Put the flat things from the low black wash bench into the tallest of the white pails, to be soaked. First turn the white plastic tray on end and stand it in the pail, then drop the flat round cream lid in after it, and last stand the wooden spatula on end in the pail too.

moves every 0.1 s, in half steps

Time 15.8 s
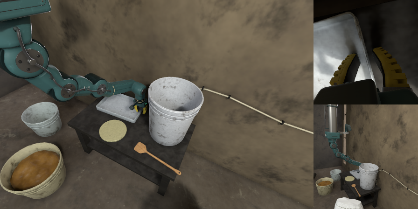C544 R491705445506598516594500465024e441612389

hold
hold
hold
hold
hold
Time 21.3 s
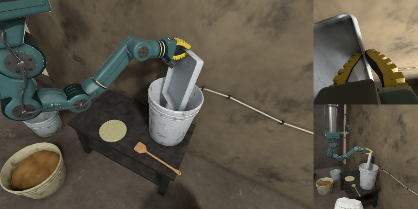C544 R540574414585514550512401508000e434606361

R511612504496500507500
R512612503496500507500
R512610503496500507500
R514606504497500510500
R518602506495500513500
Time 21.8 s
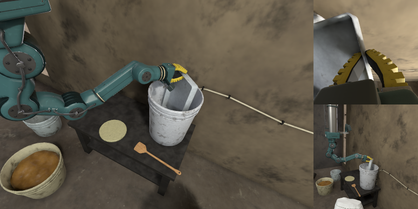C544 R544604415584522550520403511000e430614357

R521596508494500515500
R525590510493500517500
R524586507492500518500
R522580506492500518500
R516566505495500513500
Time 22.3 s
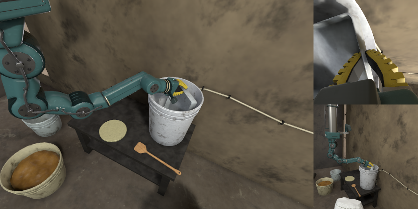C544 R550627417579538548534408517001e435615360

R508550502498500508500
R502536501
R500524500
R500512500
hold
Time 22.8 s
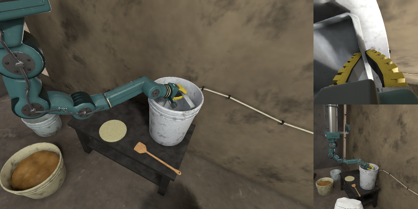C544 R551634417578540548536408517001e437616361

R498502499
hold
R498502499498500499540
hold
hold
hold
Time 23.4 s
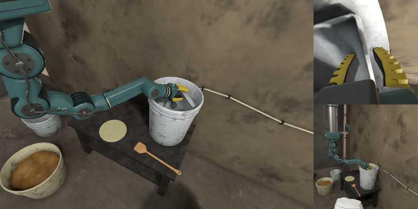C544 R550635417578540547536408518041e436616361

hold
hold
R497500501
R489494503
R479486504
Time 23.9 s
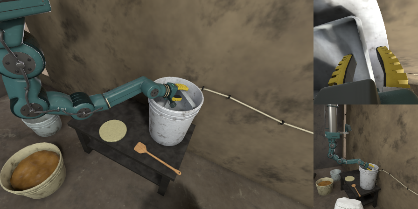C544 R549634417578540547536408518047e435616360

R467474504499500502500
R459462506498500503500
R467438504494496506500
R477416500491490508500
R474412501488486509500
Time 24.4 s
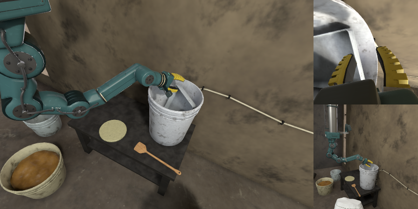C544 R540618418574546548539411524047e432614359

R459428506487484511492
R430454517486484513500
R408478528483484513486
R390498534482482515500
R379508537482480515492
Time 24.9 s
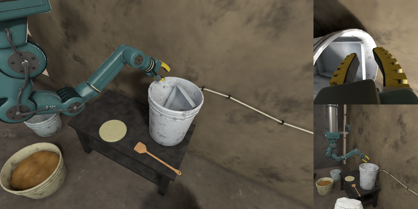C544 R518610424561561551543421543032e428610359

R377514537482482515500
R379518537484482516492
R389530535484482516500
R403542532483482513495
R418558526486482513500
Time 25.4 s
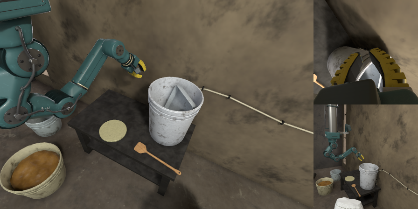C544 R488618433545574549544434561018e420610355

R430574522486484513495
R446594517486486513500
R460606514489486512496
R472616509490488510500
R478624506490488510497
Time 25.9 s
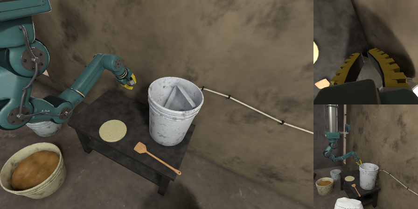C544 R476645436532584544542446573010e417614351

R482628508491488508500
R483628506491488508500
R483628506491488508500
R483626506491490508491
R483626506491490508500
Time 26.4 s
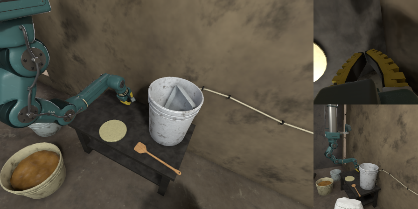C544 R472680438520590538538457582000e418620354

R483622506491488508500
R485600505494490506500
R491570504495494504500
R495536501
hold
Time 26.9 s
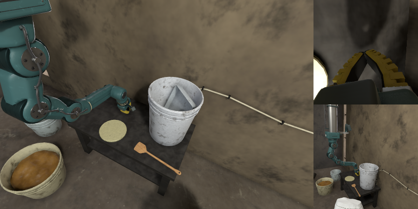C544 R469700439514593534534463586000e421623360

hold
hold
B499500500
B492500500
B479500500
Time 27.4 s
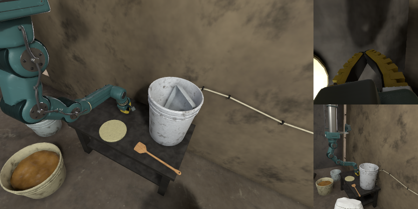C544 R468699438514593534534463586000e420623359

B463500500
B451500499
B444500499
B441500500
B444499500
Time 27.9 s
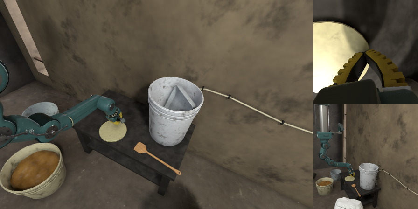C544 R456700412514593534534463586000e409623336

B451499500
B462500499
B476501500
hold
hold
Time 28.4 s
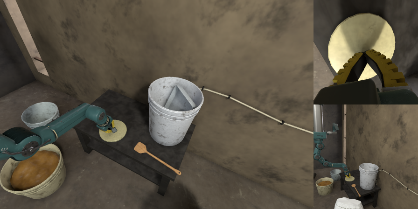C544 R449700398514593534534463586000e401623320

hold
hold
hold
hold
hold
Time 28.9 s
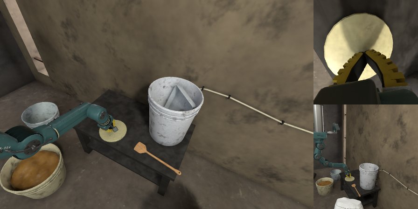C544 R450700399514593534534463586000e402623320

hold
hold
hold
R500506500
R500510500
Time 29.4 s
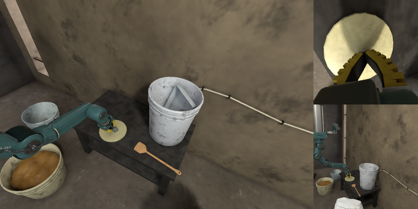C544 R450701399514593534534463586000e402623320

R500512500
R500510500
R500512500
R500512500
R500510500
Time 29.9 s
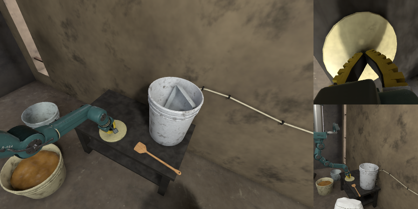C544 R450704399514593534534463586000e402624321

R500510500
R500514500
R498500499
R499498497
hold
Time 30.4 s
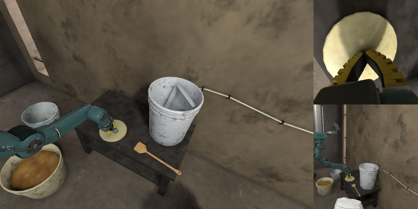C544 R450703399514593534534463586000e402624322

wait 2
R500500500
R498502496
R494502487
R491504476
R485504466
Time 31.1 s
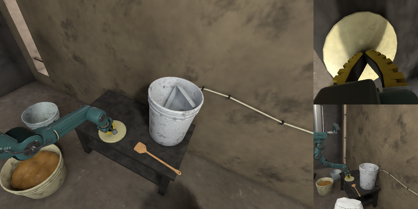C544 R449703397514593534534463586000e401624319

R484504460
R483504458
R486502464
R490502473
R493502484
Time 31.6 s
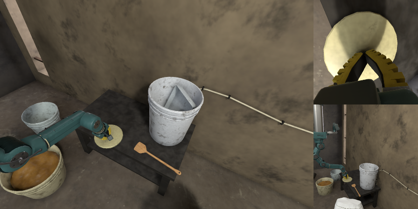C544 R445703387514593534534463586000e397624310

hold
hold
hold
R497494494504500498500
R495482488509502496510
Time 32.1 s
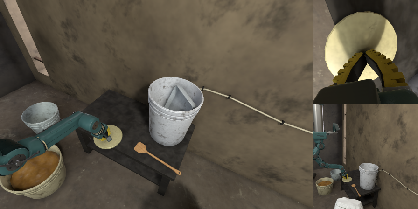C544 R445702386515592536534461585000e396624308

R491474476517502494506
R486472464524502491508
R481480452528502488500
R478488446530500488505
R479496444531500486500
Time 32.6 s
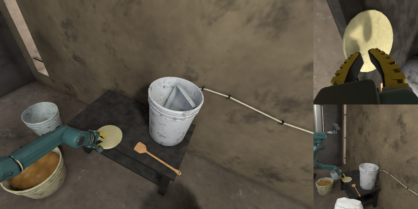C544 R440697374523580556531440574016e388621288

R481502450531500486520
R484512460531500486500
R489524471533500487525
R492534482533498487500
R497538489530500488510
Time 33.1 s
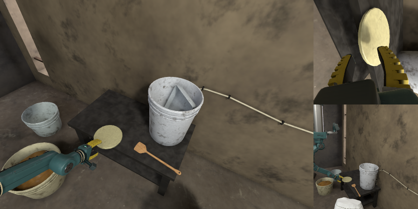C544 R437703366531557576522418553054e384621277

R499534497525500489500
R502526501518500492500
R502514501509500496500
R500504500
hold
hold
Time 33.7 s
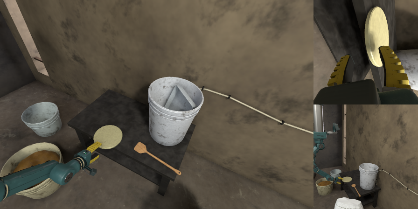C544 R437708366534547581518412544056e385625280

R508498518504500498497
R516498537506500497500
R520498546509500496500
R517498542508500498500
R509500521
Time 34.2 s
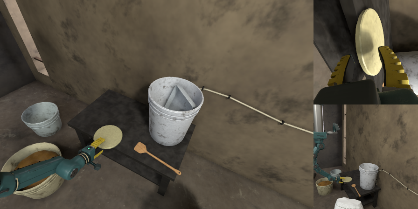C544 R440707374535541584516409538054e388628287

R503498506501500498500
hold
R500500500500500500460
R500500500500500500460
R500500500500500500460
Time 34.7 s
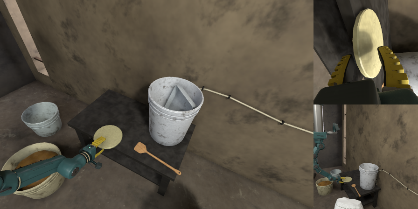C544 R441707375535541584515409538048e388628287

R500500500500500500460
R500500500500500500464
hold
hold
hold
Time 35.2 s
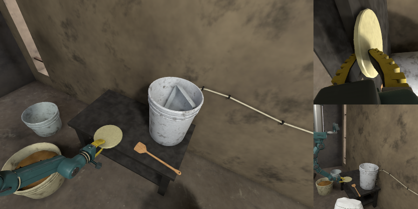C544 R441706375535540585515408537012e388628287

hold
hold
R498492499
R498480499496500502500
R498466499
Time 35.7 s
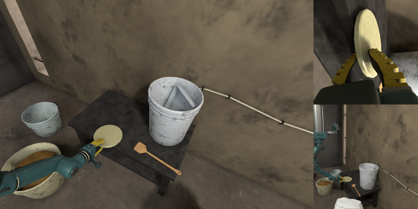C544 R441704375535540585515408537010e387627286

R500454500494500503500
R504444509491500504500
R510440519488500505500
R514436531484500507500e499488495
R516434540479500509500e501494505
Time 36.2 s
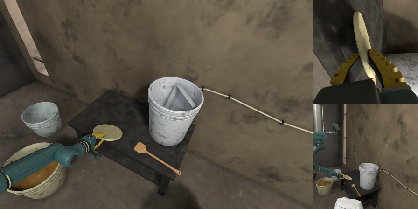C544 R442690378533550580519413546009e385622280

R515444534481500510500
R509460524484500507500
R503482511
R501494503
hold
